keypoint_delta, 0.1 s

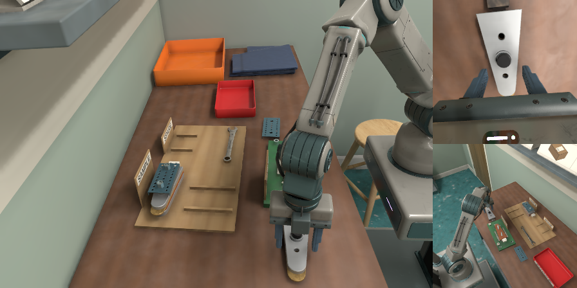R 123 583 464, 0 100 0, 99 0 -17, 60. Base. Camera 617, -4 58 82, 100 7 0

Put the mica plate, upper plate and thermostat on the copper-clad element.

R500513500500500500500500500 B500500500
